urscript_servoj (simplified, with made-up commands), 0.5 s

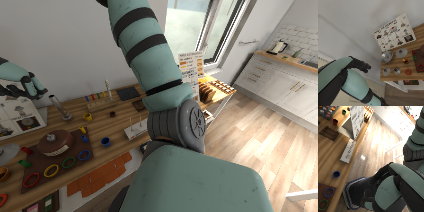R joints 142 56 -118 92 -81 128 -26, 418 -171 422, 21 12 -97, -86 -44 -24, 6, tips 15 26 90, 15 53 92, 5 36 62. L joints 136 73 -82 113 135 -107 103, 414 147 519, 0 0 -100, -100 0 0, 81, tips 13 10 103, 18 -89 104, 3 -90 105. Torso joints 265. Base. Head -73 42. Camera 73 -76 617, 15 -71 -69, -95 -30 10
right: servoj([2.4730, 0.9749, -2.0554, 1.6125, -1.4165, 2.2264, -0.4512])
right: rq_move(235)
right: set_thumb([0.015, 0.026, 0.090])
right: set_index([0.015, 0.053, 0.092])
right: set_middle([0.005, 0.036, 0.062])
left: servoj([2.3730, 1.2828, -1.4231, 1.9650, 2.3647, -1.8704, 1.8003])
left: rq_move(0)
left: set_thumb([0.013, 0.010, 0.103])
left: set_index([0.018, -0.089, 0.104])
left: set_middle([0.003, -0.090, 0.105])
set_torso([0.265])
set_base([0.000, 0.000, 0.0000])
set_head([-1.2681, 0.7374])

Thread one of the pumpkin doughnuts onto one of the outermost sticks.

right: servoj([2.4709, 0.9733, -2.0562, 1.6091, -1.4170, 2.2267, -0.4538])
right: rq_move(233)
left: servoj([2.3713, 1.2809, -1.4235, 1.9621, 2.3628, -1.8698, 1.7987])
set_base([-0.065, -0.104, 0.0750])
